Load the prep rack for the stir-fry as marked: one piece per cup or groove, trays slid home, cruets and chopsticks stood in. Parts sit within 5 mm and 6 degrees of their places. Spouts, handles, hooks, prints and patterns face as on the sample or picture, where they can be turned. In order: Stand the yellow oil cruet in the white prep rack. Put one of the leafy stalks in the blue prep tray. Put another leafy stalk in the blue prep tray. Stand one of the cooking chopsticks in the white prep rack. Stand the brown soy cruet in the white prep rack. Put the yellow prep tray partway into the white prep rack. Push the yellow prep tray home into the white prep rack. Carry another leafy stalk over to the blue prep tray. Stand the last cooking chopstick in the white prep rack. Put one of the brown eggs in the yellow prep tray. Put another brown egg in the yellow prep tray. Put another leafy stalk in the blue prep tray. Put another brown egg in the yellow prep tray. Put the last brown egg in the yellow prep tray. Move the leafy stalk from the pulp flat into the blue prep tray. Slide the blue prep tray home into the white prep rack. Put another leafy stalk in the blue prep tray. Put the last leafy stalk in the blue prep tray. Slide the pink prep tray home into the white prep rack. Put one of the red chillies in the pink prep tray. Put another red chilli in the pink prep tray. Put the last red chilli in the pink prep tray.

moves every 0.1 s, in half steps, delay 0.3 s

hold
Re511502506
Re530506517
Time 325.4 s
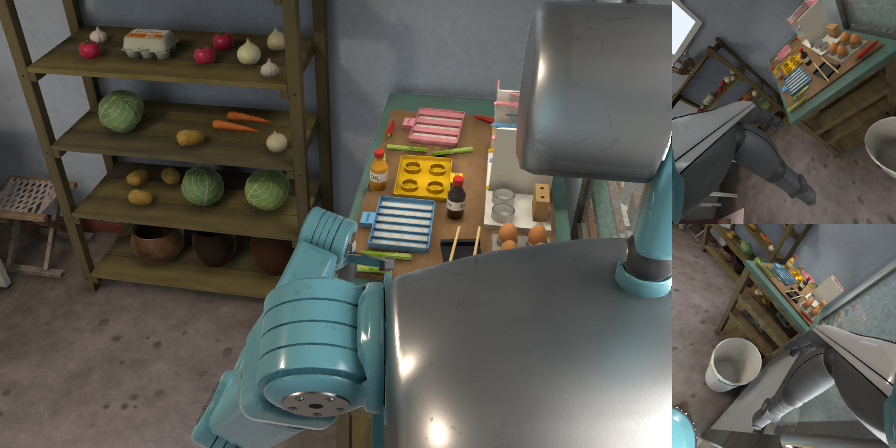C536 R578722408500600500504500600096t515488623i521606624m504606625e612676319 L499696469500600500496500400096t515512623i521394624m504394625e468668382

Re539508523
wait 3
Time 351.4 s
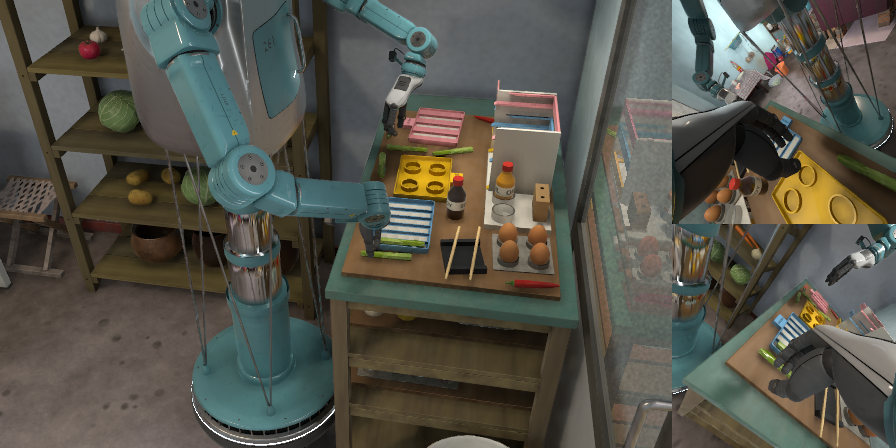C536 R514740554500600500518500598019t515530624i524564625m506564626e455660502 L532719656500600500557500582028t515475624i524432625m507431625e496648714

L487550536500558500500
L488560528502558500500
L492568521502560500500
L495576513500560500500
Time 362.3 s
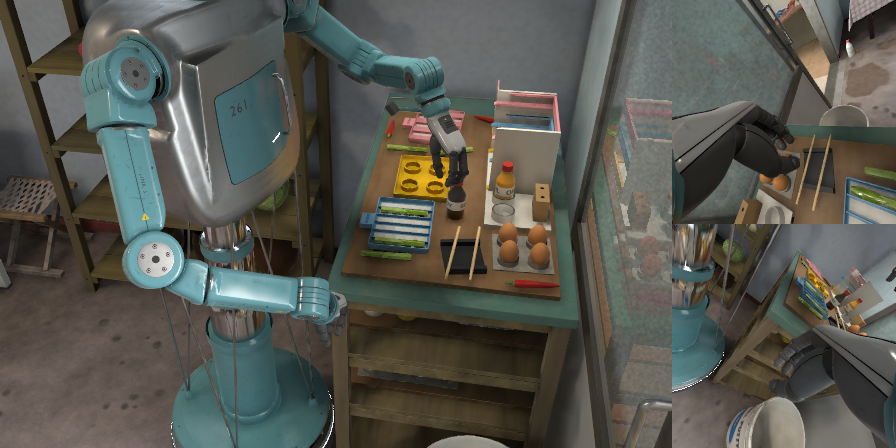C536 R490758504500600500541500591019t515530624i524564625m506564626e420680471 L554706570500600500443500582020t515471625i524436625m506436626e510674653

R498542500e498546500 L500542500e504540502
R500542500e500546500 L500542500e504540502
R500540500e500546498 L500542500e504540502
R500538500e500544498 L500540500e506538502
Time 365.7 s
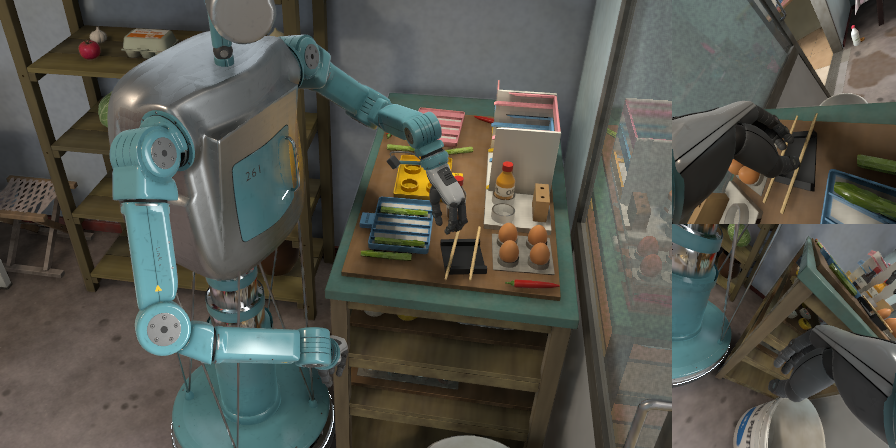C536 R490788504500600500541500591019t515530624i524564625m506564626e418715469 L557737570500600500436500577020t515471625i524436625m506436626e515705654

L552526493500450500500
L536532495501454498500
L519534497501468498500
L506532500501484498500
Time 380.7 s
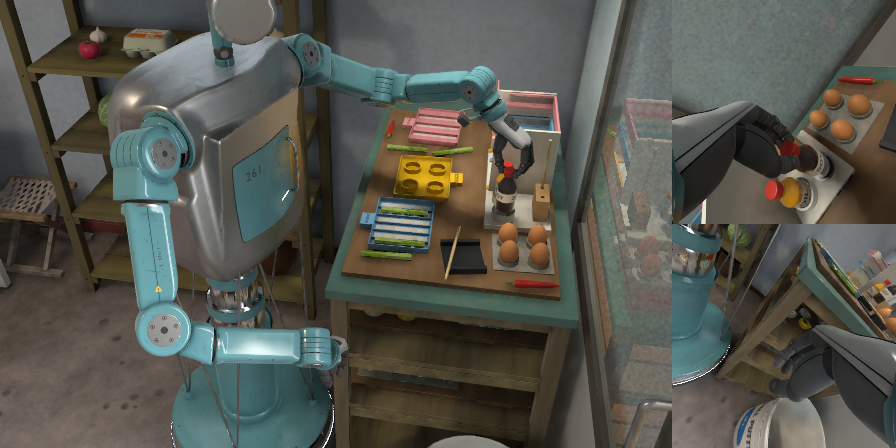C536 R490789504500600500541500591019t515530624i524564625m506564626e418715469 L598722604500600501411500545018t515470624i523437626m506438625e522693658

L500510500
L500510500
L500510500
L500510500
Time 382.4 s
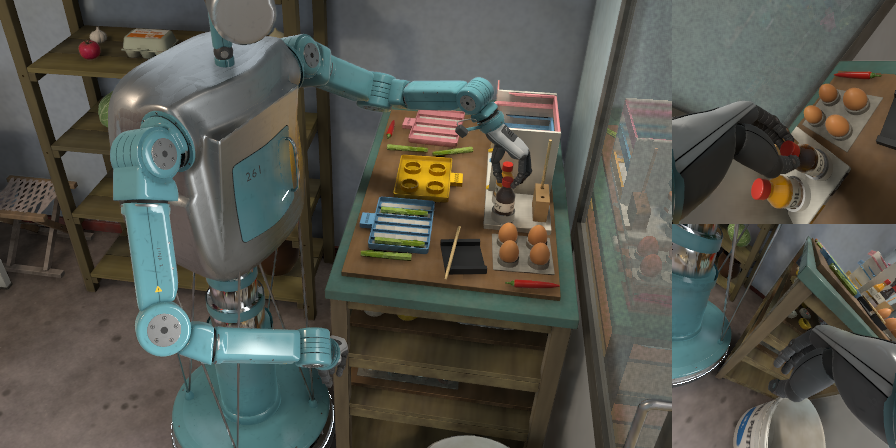C536 R490789504500600500541500591019t515530624i524564625m506564626e418715469 L598729603500600500411500545018t515470624i523437626m506438625e520696658

Lt500501500i499497500m500498500
Lt500502500i500497500m500497500
Lt500509499i500492499m500490499
Lt500507500m500492500
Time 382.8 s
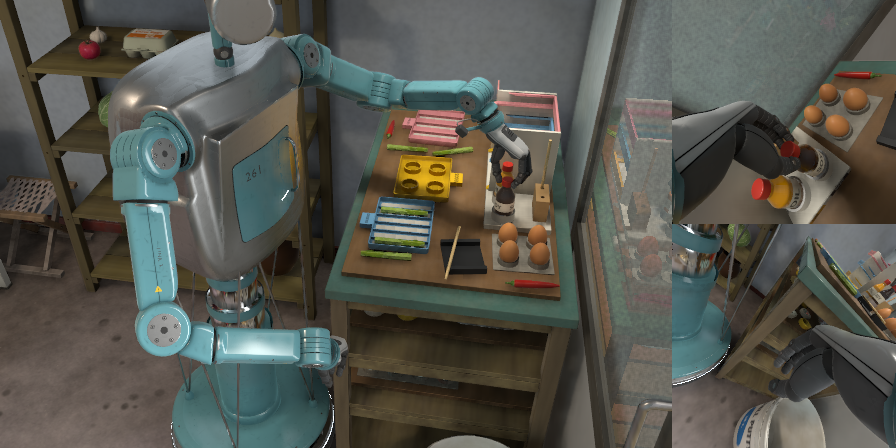C536 R490789504500600500541500591019t515530624i524564625m506564626e418715469 L598729603501600500411501545022t515473625i524435626m507436626e520696658

Lt500505500i500495500m500494500
hold
L500494500
L500484500
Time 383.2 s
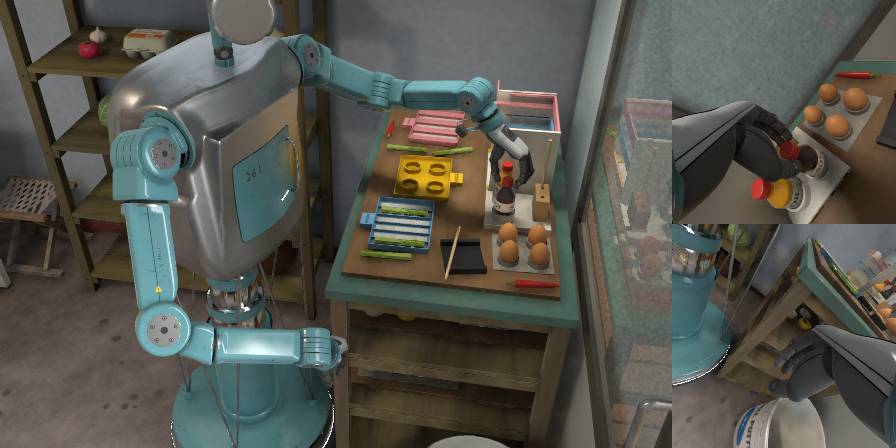C536 R490789504500600500541500591019t515530624i524564625m506564626e418715469 L598729603500600500411500545035t515479624i523428625m507428625e520696658

L500482500
hold
hold
hold
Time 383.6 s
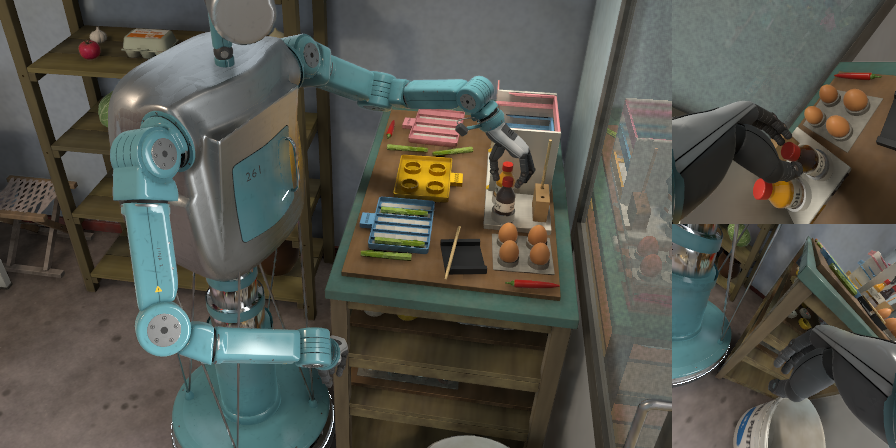C536 R490789504500600500541500591019t515530624i524564625m506564626e418715469 L598727603500600500411500545039t515480624i523427626m507427626e521695659

Le497512489
Le493534471
Le491546456
L500500500e489548447
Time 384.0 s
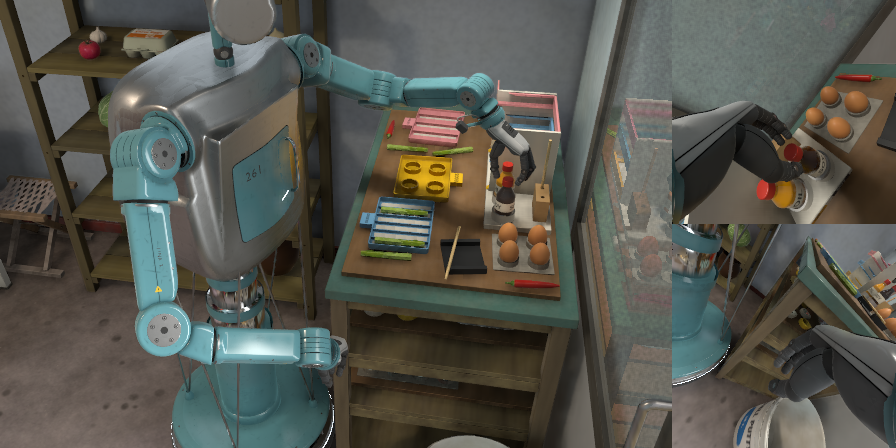C536 R490789504500600500541500591019t515530624i524564625m506564626e418715469 L598726603500600500411501545039t515480624i523427626m507427626e521695659

Le490546444
Le491542440
Le493536440
Le497522458
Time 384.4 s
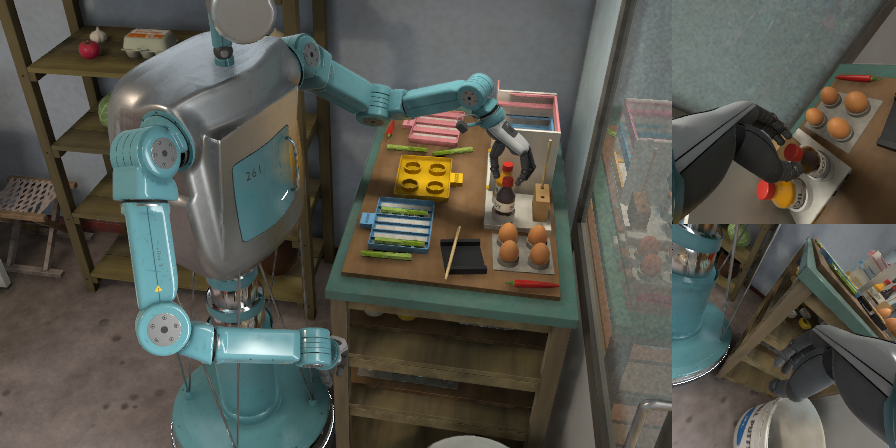C536 R490788503500600500541500591019t515530624i524564625m506564626e418715469 L598726603500600500411501545039t515480624i523427626m507427626e519703650

hold
L500500500
hold
hold
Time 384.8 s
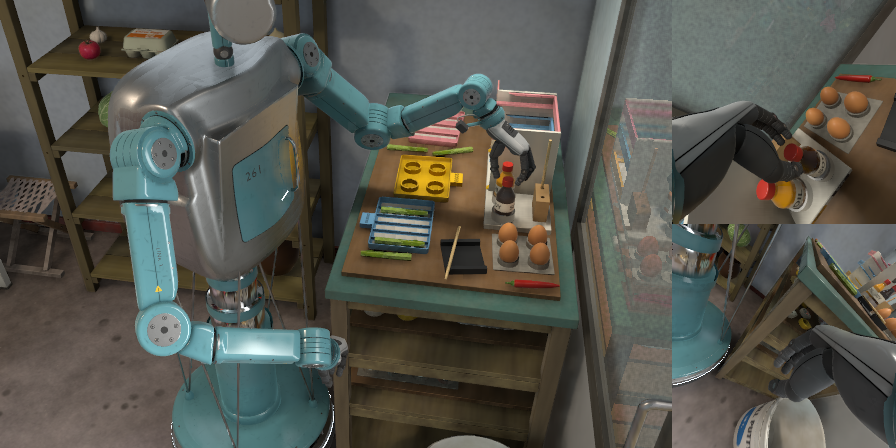C536 R490789504500600500541500591019t515530624i524564625m506564626e418715469 L598726603500600499411501545039t515480624i523427626m507427626e517711639

L491482512500496500500t501505500i500495500m500495500
L478466529500490500500t501510500i500489500m500489500
L451462549499476502500t500510500
L429466564499462502500t500507500
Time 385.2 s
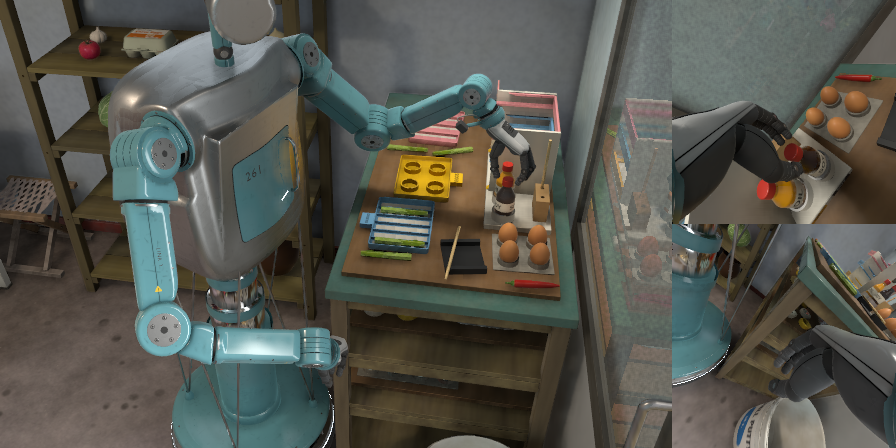C536 R490789504500600500541500591019t515530624i524564625m506564626e418715469 L597726604500600500411500545039t515480624i523427626m507426626e517711639

L422478572500450500500
L426492573500442500500
L438502574501440502500
L453506574501440502500
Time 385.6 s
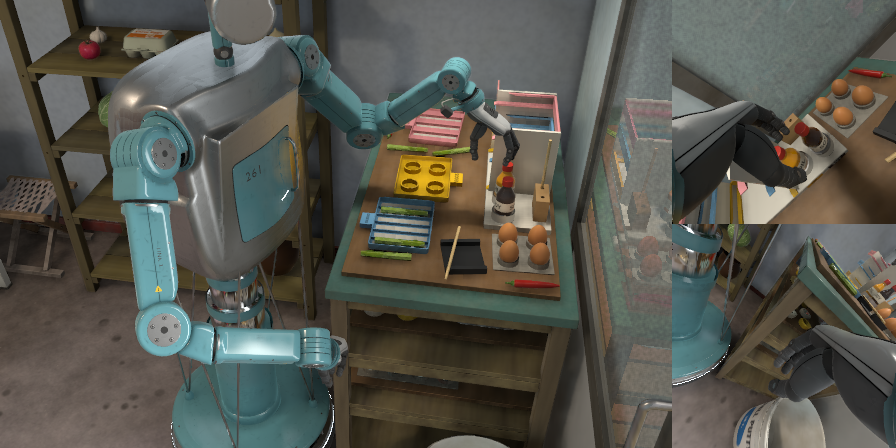C536 R490789504500600500541500591019t515530624i524564625m506564626e418715469 L586718615501600499403501525059t515490624i523416626m507416626e512713644

L467508576501438502500
L477510579501438502500
L492512576499438502500
L504518569500438500500
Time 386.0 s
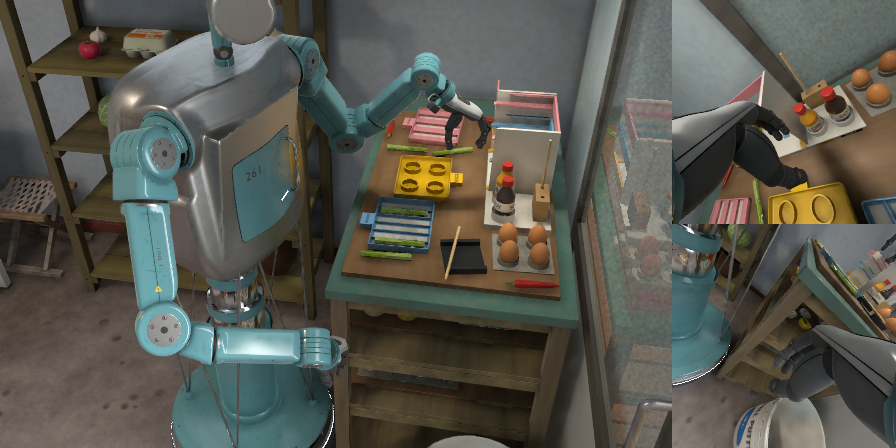C536 R490789504500600500541500591019t515530624i524564625m506564626e418715469 L574718631501600500402501481060t515491624i523416626m507416626e500717648

L511536551502438501500
L512556532502438501500
L510570515502438501500
L509580506502440501500
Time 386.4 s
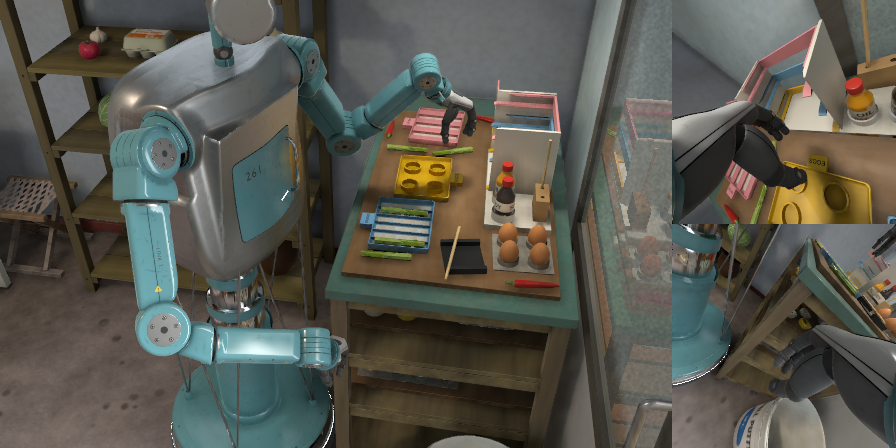C536 R490788504500600500541500591019t515530624i524564625m506564626e418715469 L572721647500600499421500439060t515491624i523416626m507416626e498719647

L508586500500440500500
L505584497500444500500
L503570497502460501500
L503550497502476501500
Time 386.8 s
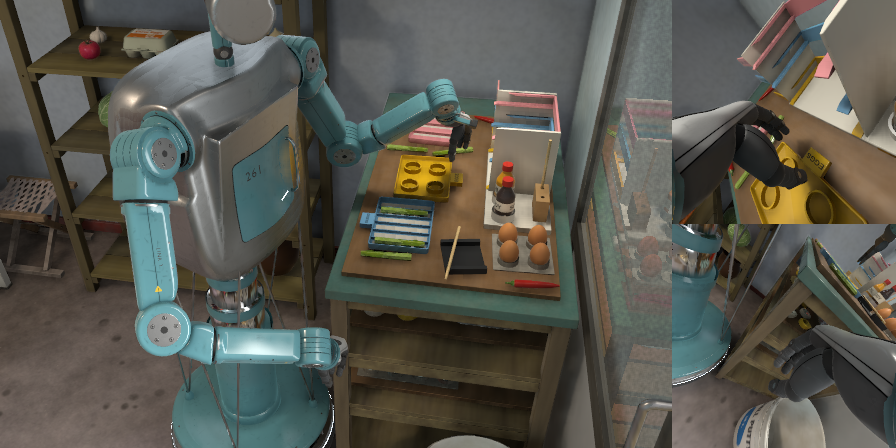C536 R490789504500600500541500591019t515530624i524564625m506564626e418715469 L574737650500600500457500410060t515491624i523416626m507416626e499722638

L501526498500488500500
hold
L500502500
hold
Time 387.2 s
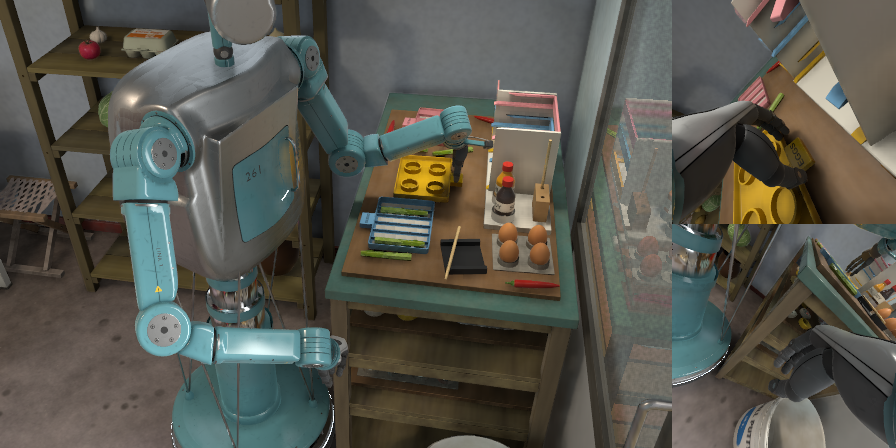C536 R490789504500600500541500591019t515530624i524564625m506564626e418715469 L575751649499600500482500402060t515491624i523416626m507416626e501723629

hold
hold
L499510502
L501522502501502498500
L501526502
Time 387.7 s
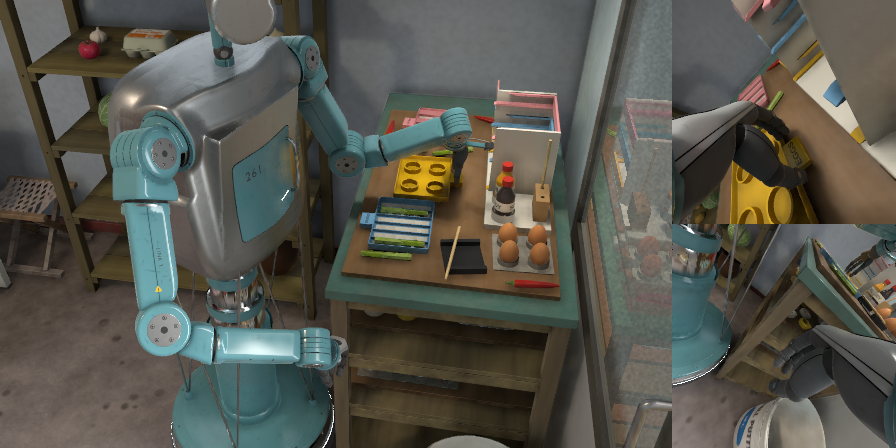C536 R490789504500600500541500591019t515530624i524564625m506564626e418715469 L575751649499600500483500401060t515491624i523416626m507416626e501723629

L499520502
L500512500
hold
hold
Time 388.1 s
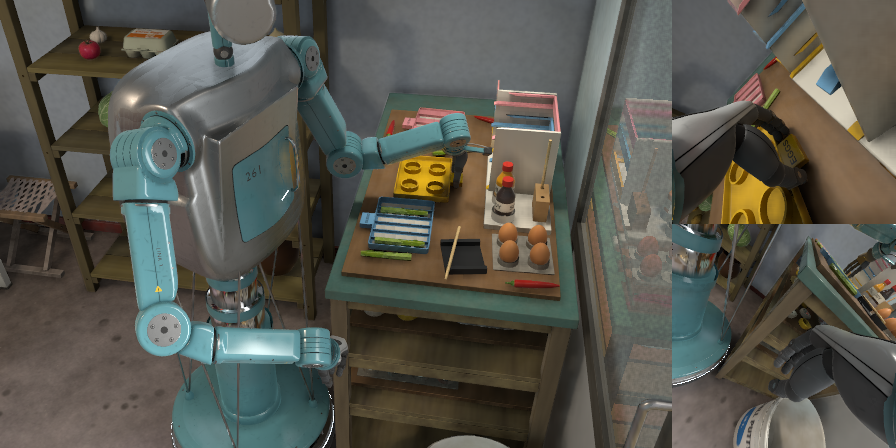C536 R490789504500600500541500591019t515530624i524564625m506564626e418715469 L575755650500600500482500402060t515491624i523416626m507416626e499724629

Lt500496500i500502500m500503500
Lt500493500i500504500m500505500
Lt500494500m500505500
Lt500495500i500505500m500506500
Lt500496500i500505500m500506500
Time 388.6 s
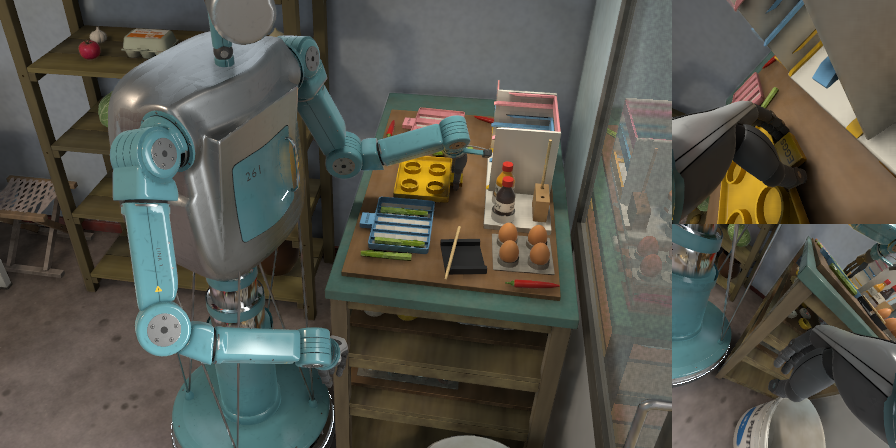C536 R490789504500600500541500591019t515530624i524564625m506564626e418715469 L575756650500600500482500402057t515489624i523417626m507417626e499724628

Li500505500m500506500
Lt500501500i500505500m500500499
Lt500494499i500503499m500504498
Lt501478496i499509498m499511497
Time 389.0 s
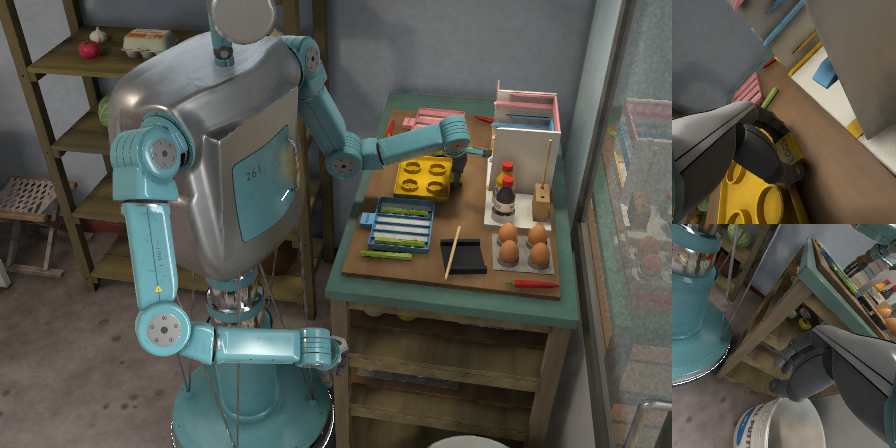C536 R490789504500600500541500591019t515530624i524564625m506564626e418715469 L575756650500600500482500402047t515484625i523422626m507423626e499724628

Lt503464490i499515497m499517495
Lt504461487i498518496m499519494
Lt504461487i498520496m499520494
Li498520495
hold
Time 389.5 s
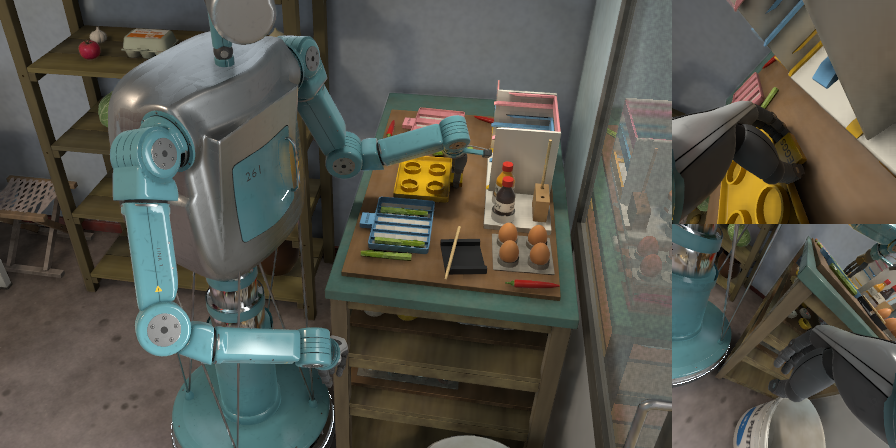C536 R490789504500600500541500591019t515530624i524564625m506564626e418715469 L575756650500600500482500402043t515482624i523424625m506425625e499724628

hold
L500484500
L500470500
L502466501500506500500
L499468502500514500500e499496520
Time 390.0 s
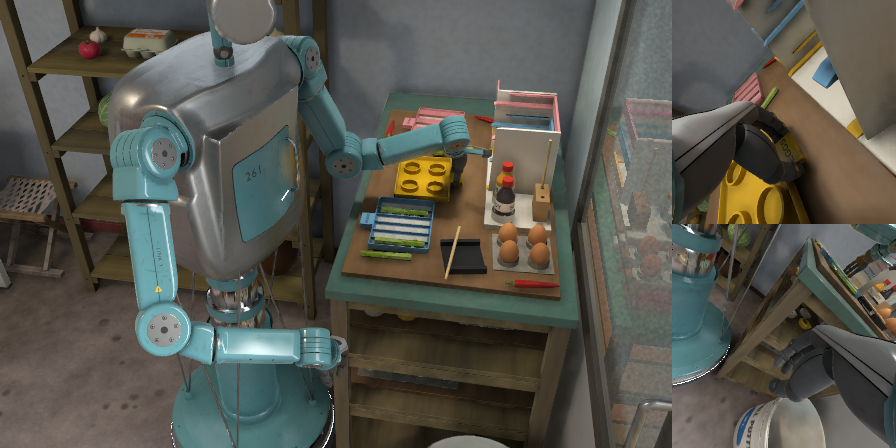C536 R490789504500600500541500591019t515530624i524564625m506564626e418715469 L575756650500600500482500402042t515482624i523425625m505425625e499724628

L497468503499530502500
L495468505499546502500
L492470506501554502500
L487472509501558502500
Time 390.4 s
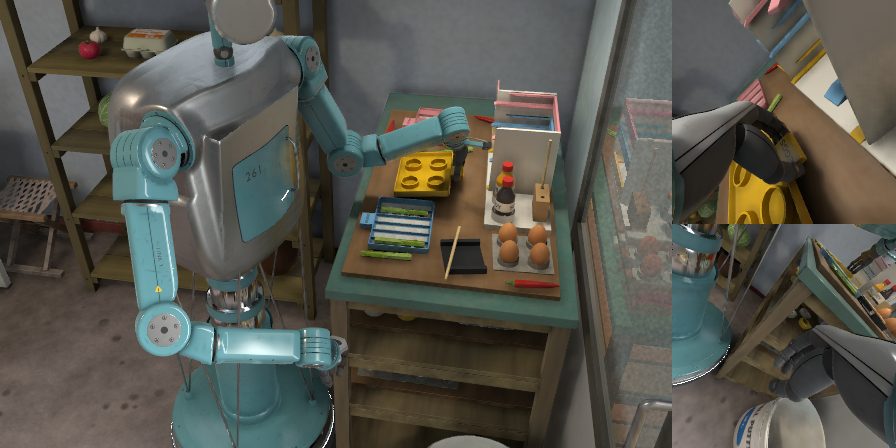C536 R490789503500600500541500591019t515530624i524564625m506564626e418715469 L575750650501600500477500403042t516482624i523425625m505425626e499723631

L484474512501560502500
L482476514501558502500t502462487m500520493
L481478516501558502500e457482561
L479480515502558501500e454478562
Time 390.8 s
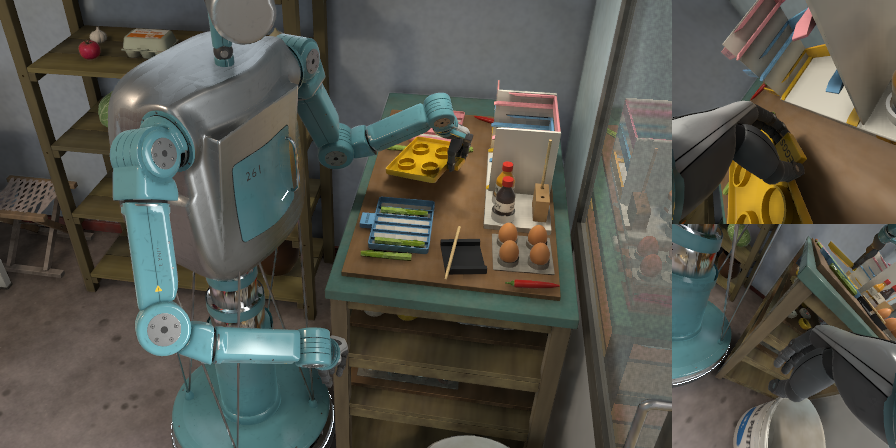C536 R490789504500600500541500591019t515530624i524564625m506564626e418715469 L574743651499600501442500418042t516482624i523425625m505425626e492723640

L477484517500558500500
L476488518501558502500
L476492518501558502500
L474494518502558501500
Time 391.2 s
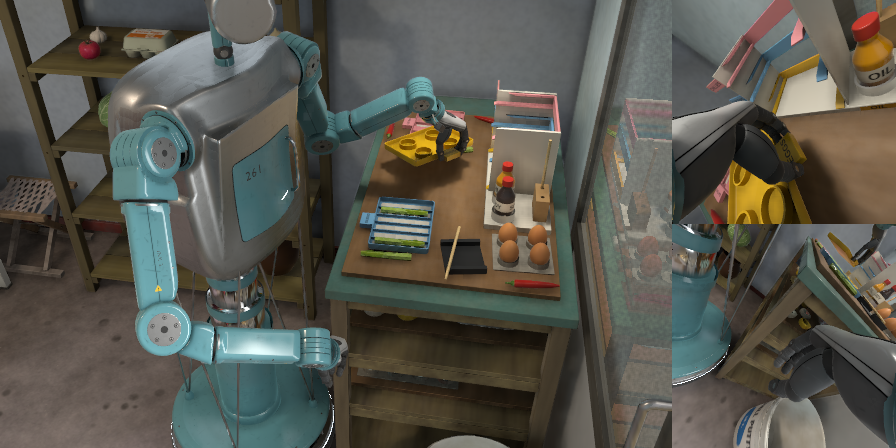C536 R490789504500600500541500591019t515530624i524564625m506564626e418715469 L569739654499600503413501451042t515482624i523425625m506425626e483720653

L474496520502558501500
L473498522502558501500
L474502520502558501500
L474506518502560499500
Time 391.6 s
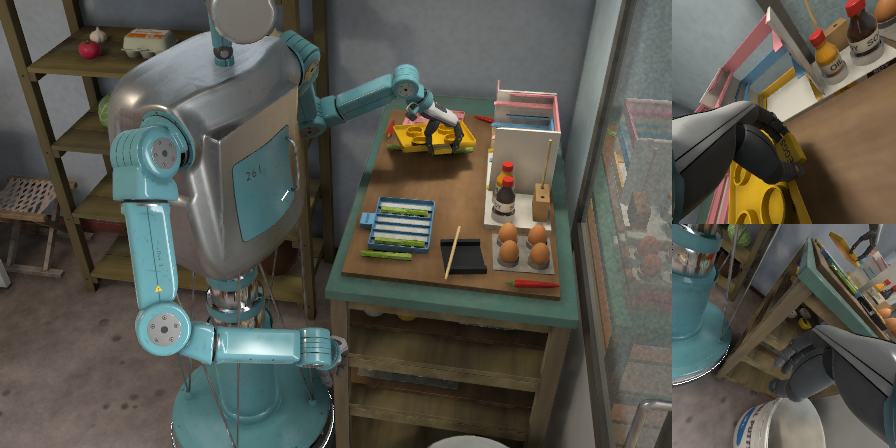C536 R490789504500600500541500591019t515530624i524564625m506564626e418715469 L564737658500600504400500493042t515482624i523425625m506425626e473714664

L474508518502560499500
L477510517502558501500
L479514515502558501500
L481518516501560498500
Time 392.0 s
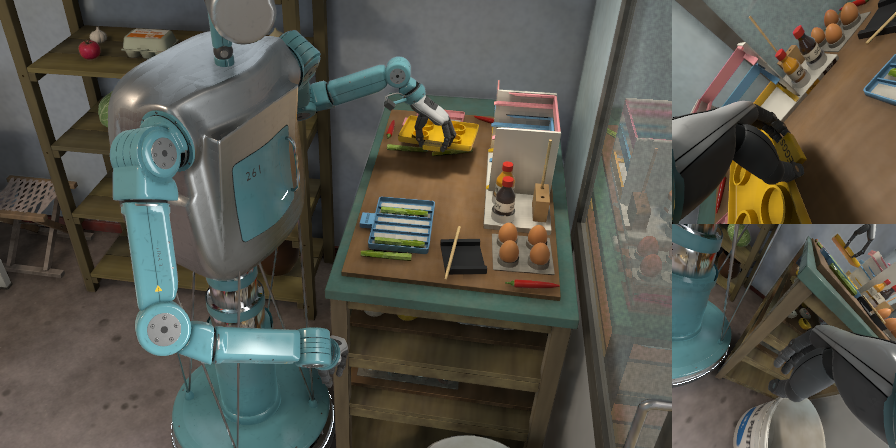C536 R490789504500600500541500591019t515530624i524564625m506564626e418715469 L559737663502600505407500537042t515482624i523425625m506425626e467706672

L481522516501560498500
L482524514502558499500
L485524510502558499500
L489524509503560497500
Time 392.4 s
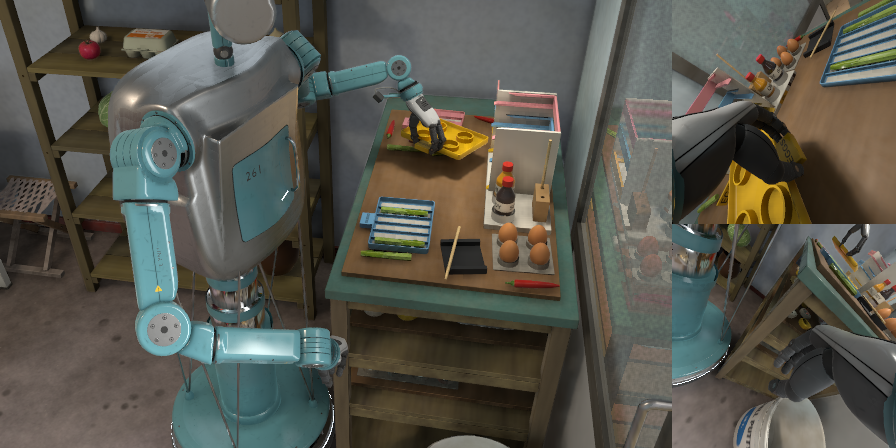C536 R490789504500600500541500591019t515530624i524564625m506564626e418715469 L554740666505600504432500573042t515482624i523425625m506425626e468701677

L495522509501560496500
L500518508501558498500
L507512504501556498500
L515508500501550498500
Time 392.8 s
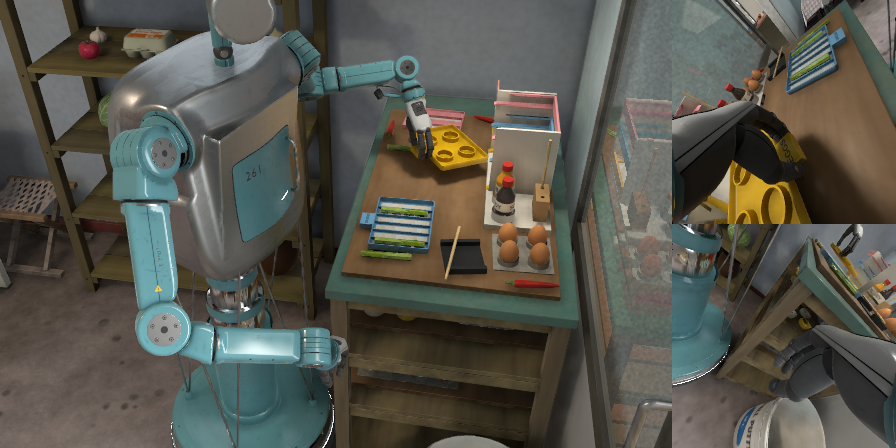C536 R490789504500600500541500591019t515530624i524564625m506564626e418715469 L551746669507600502470500595042t515482624i523425625m506425626e474697679

L521504498501534498500
L521502498502518499500
L513500497501508498500
L504498499
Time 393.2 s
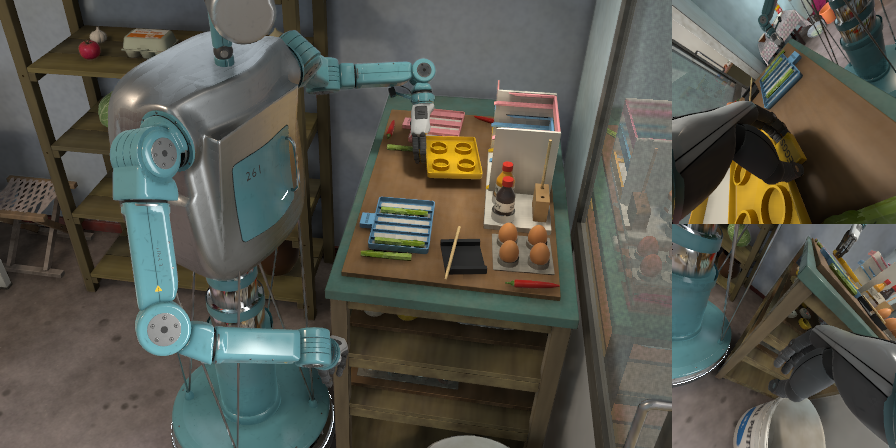C536 R490789504500600500541500591019t515530624i524564625m506564626e418715469 L552749670509600498511501599042t515482624i523425625m506425626e487693680

hold
hold
hold
L515500498501502498500
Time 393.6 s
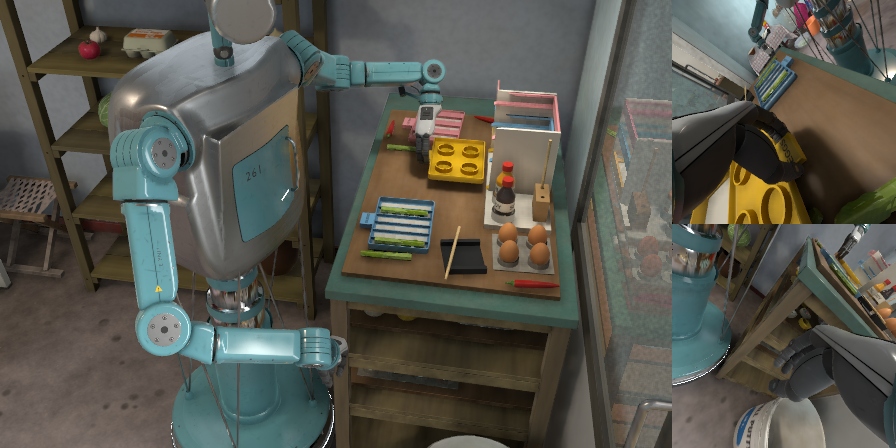C536 R490789504500600500541500591019t515530624i524564625m506564626e418715469 L555749669509600498520500598042t515482624i523425625m506425626e492692680

L532502496
L541504493501502498500
L542504491
L541504493
L541504493
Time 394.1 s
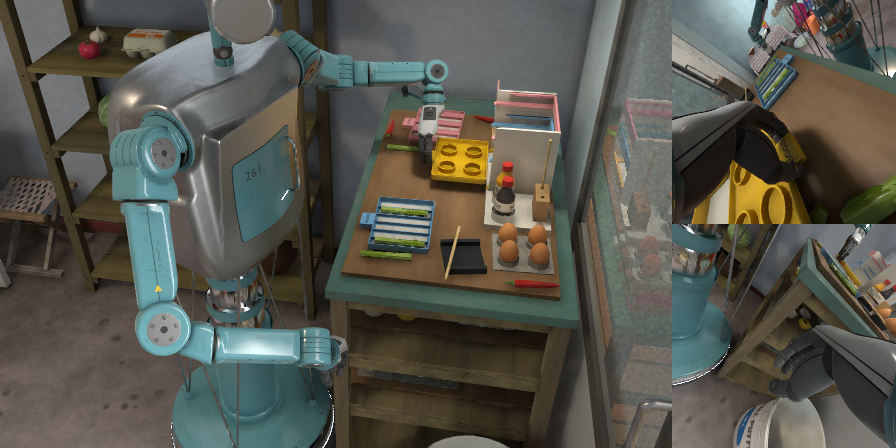C536 R490788504500600500541500591019t515530624i524564625m506564626e418715469 L558749669510600498521500598042t515482624i523425625m506425626e495691679

L546502492
L548500490
L546500490
L539498492
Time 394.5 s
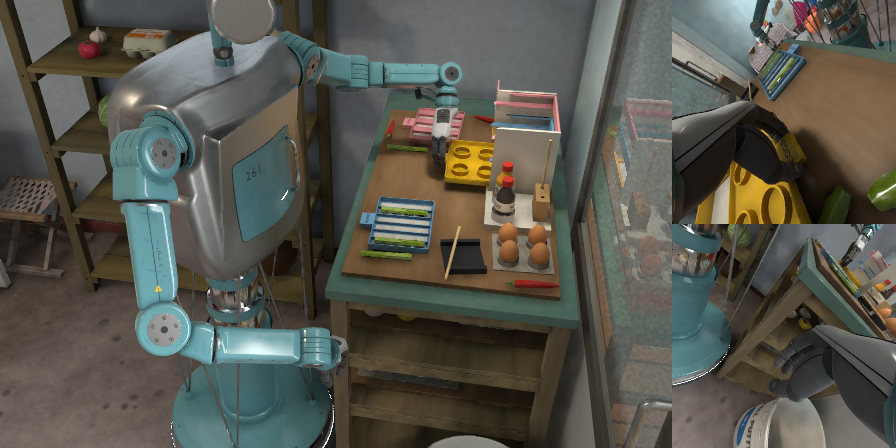C536 R490789504500600500541500591019t515530624i524564625m506564626e418715469 L567750667510599498521500598042t515482624i523425625m506425626e505690675

L529498493t502461487i499519496
L519500497
L511500499
hold
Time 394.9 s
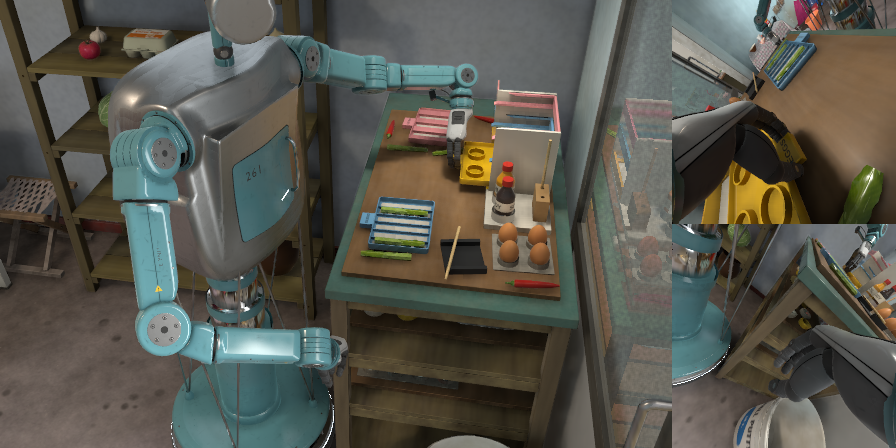C536 R490789504500600500541500591019t515530624i524564625m506564626e418715469 L577751665510599498521500598042t515482624i523425625m506425626e517688668

L500500500501500498500
hold
hold
hold
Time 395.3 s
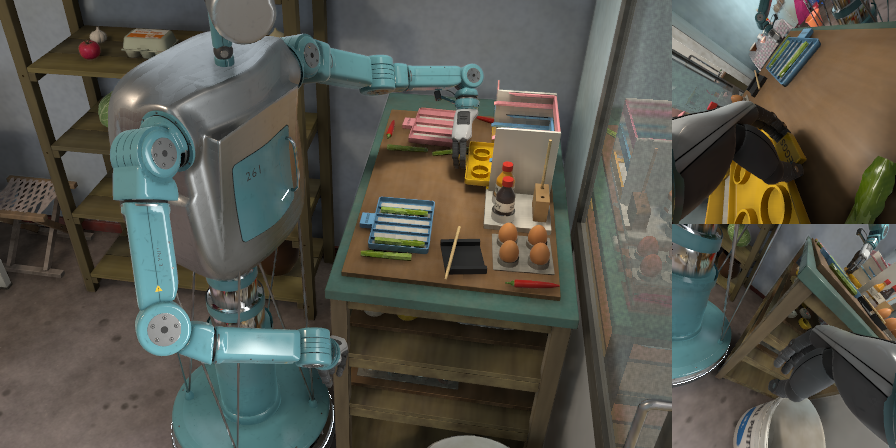C536 R490789504500600500541500591019t515530624i524564625m506564626e418715469 L580751665510599498521500598042t514482624i524425625m506425626e520687665

Lt501480496i499510499m500511497
Lt501500500i500501500m500501500
Lt500501500i500499500m500499500
Lt500501500i500498500m500498500
Lt500501500i500497500m500498500
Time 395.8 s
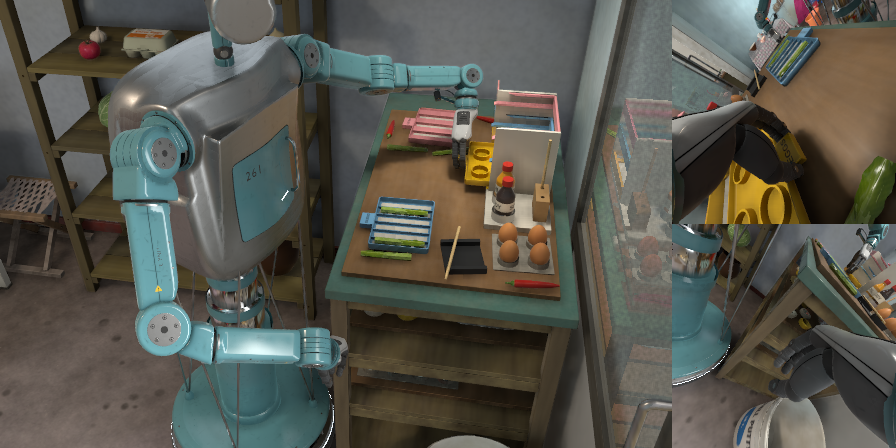C536 R490789504500600500541500591019t515530624i524564625m506564626e418715469 L580751665510599498521500598043t515483625i524424625m506424626e520688666

Lt500501500i500497500m500497500
Lt500508499i500492500m500493499
Lm500493499
Lt500505500i500496500
Lm500499500
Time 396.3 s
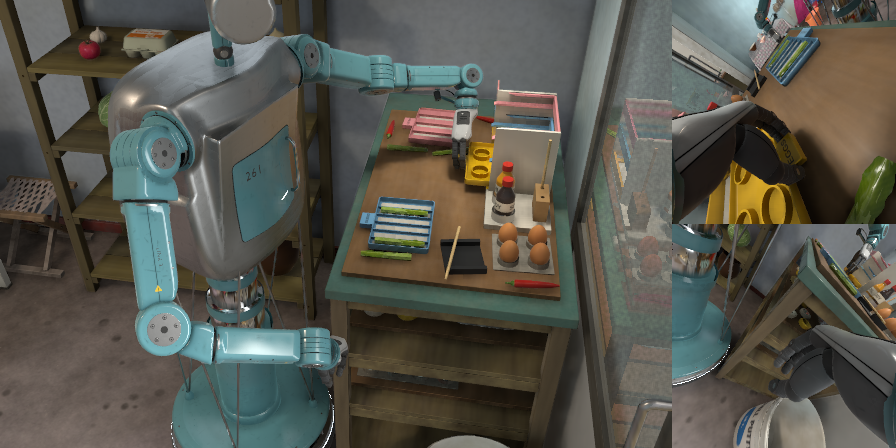C536 R490789504500600500541500591019t515530624i524564625m506564626e418715469 L580751665511599498521500598049t515486625i524422625m506422626e520687666

L500490500t500491500i500506500m500507500
L498472501t500487500i500511500m500512500
L485468510496494499500t500488500i500512500m500512500
L465480522493486494500t500489500i500512500m500512500e435518540
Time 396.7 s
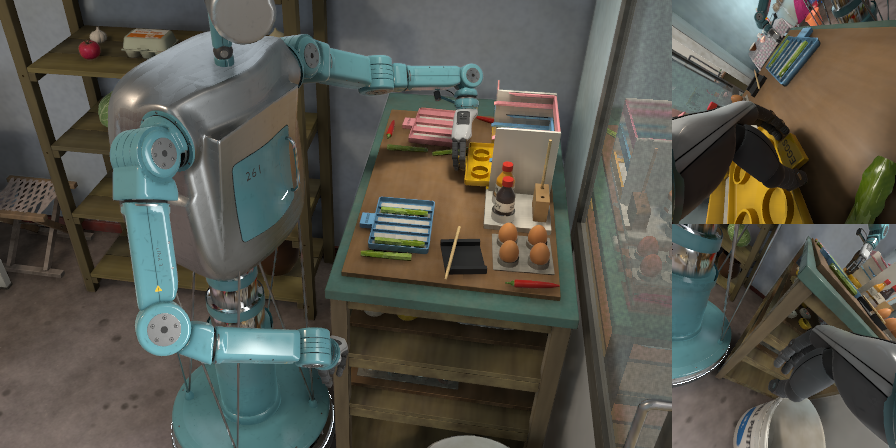C536 R490789504500600500541500591019t515530624i524564625m506564626e418715469 L580751665511599498521500598062t515492624i524415626m507415625e520688666

L451500526492478490500t500490500i500512500m500511500e410534542
L443522528491472487500t500491500i500506500m500505500e396544532
L454532523493472488500t500497500i500505500m500504500
L487528509494478490500t500497500
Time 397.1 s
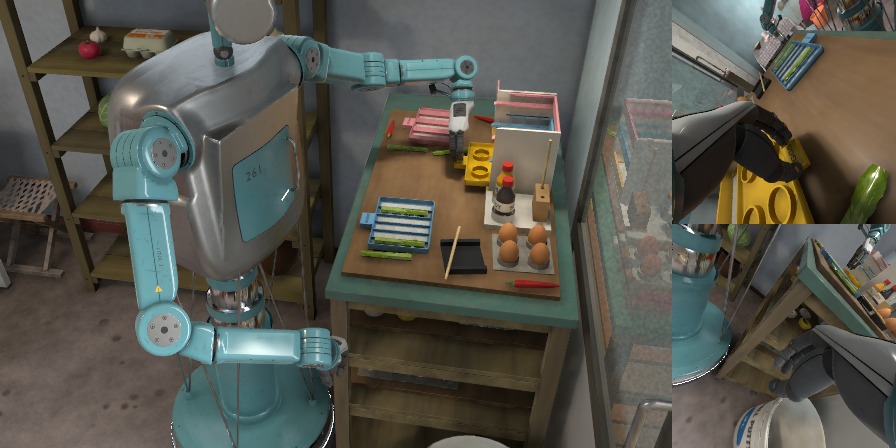C536 R490789504500600500541500591019t515530624i524564625m506564626e418715469 L576745667513599496516501599036t515479624i524428626m506428625e512688672

L513518497498486493500t501497499i500504499m500504499
L520510495t500499500i500501500m500501500
L520502495t500499500
L522500496i500499500
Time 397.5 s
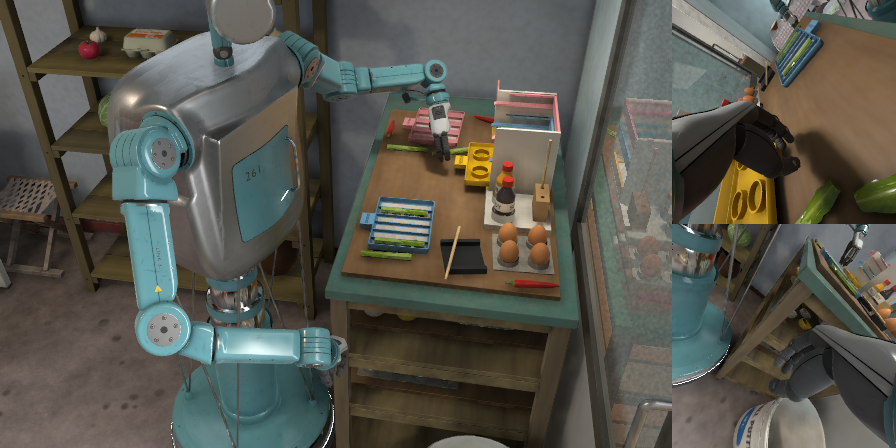C536 R490788504500600500541500591019t515530624i524564625m506564626e418715469 L569750671523597495498506600022t515472624i524436626m506435625e495696675

L526500495
L533500492
L539500492
L541500493
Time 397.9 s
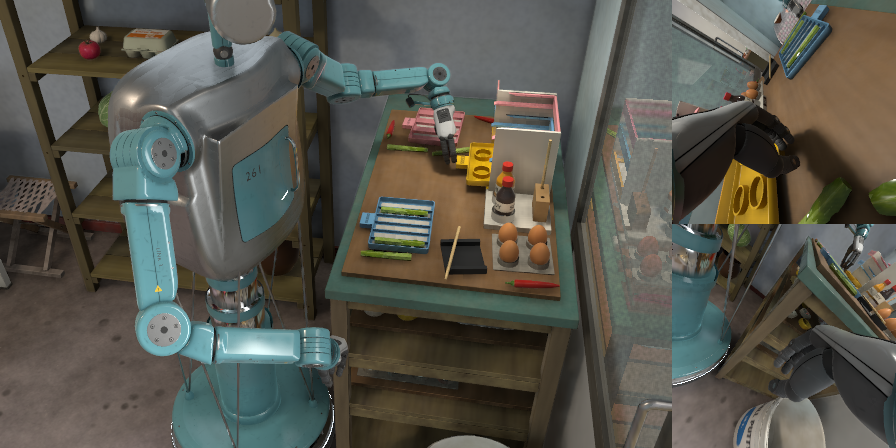C536 R490788504500600500541500591019t515530624i524564625m506564626e418715469 L573751670524597495495506600019t515470624i524437626m507437625e499697674

L538500492
L533498492
L526500495
L519500497
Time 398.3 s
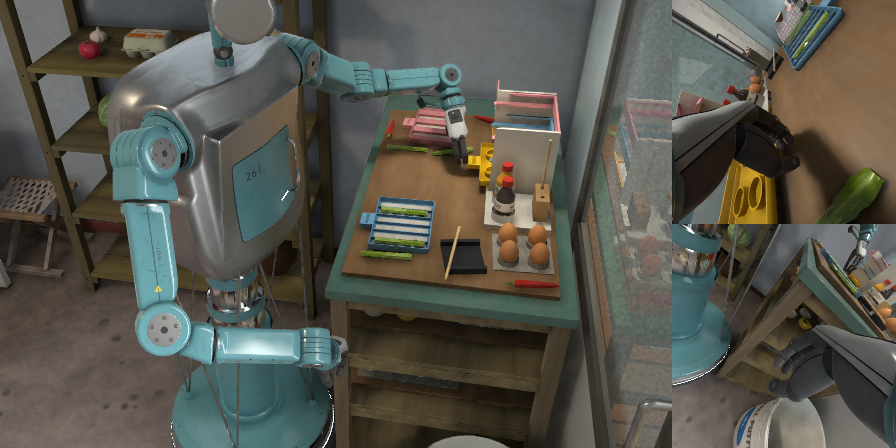C536 R490789504500600500541500591019t515530624i524564625m506564626e418715469 L581752668524597495495506600019t515470624i524437625m507436625e508694670

L513500497
L509500498
L506500500
L504500499
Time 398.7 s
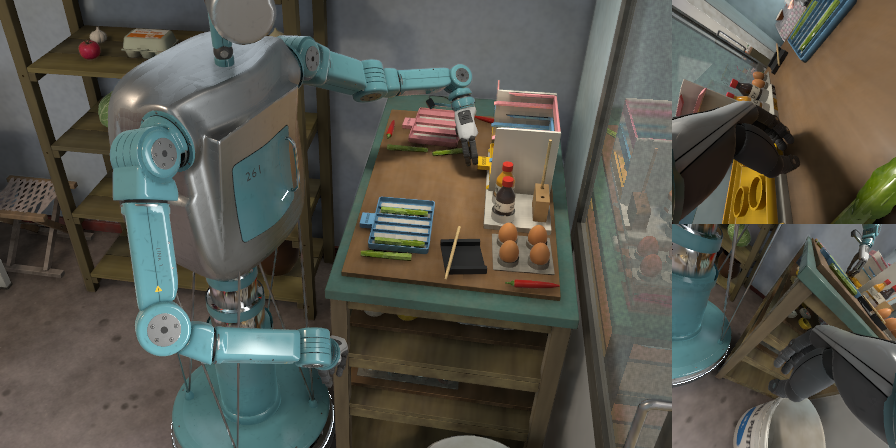C536 R490789504500600500541500591019t515530624i524564625m506564626e418715469 L587751667524597495495506600019t515470624i524437625m507436625e515692667

hold
hold
L478500506499502502500
L450498516501504504500t500503500i500497500m499496500
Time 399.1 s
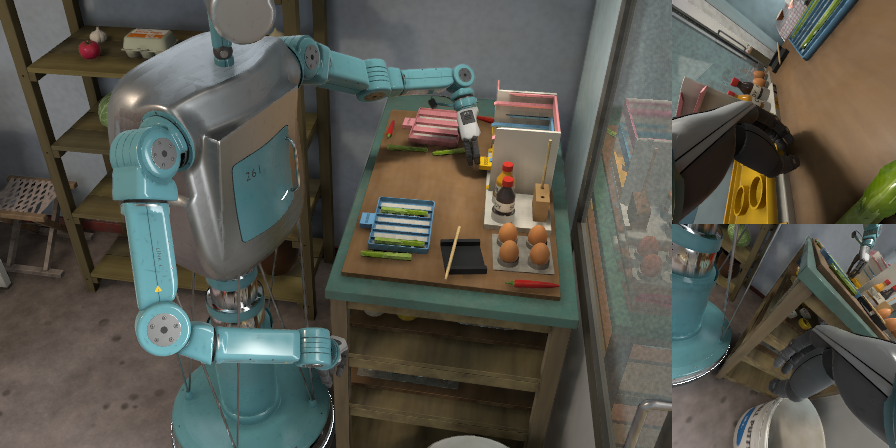C536 R490788504500600500541500591019t515530624i524564625m506564626e418715469 L588751667524597495495506600019t515470624i524437625m507437625e517691666

L424490535502508509500t500505500i500495500m500495500
L409482552503514513500t500504500
L407474562505516514500
L407472566504516516500
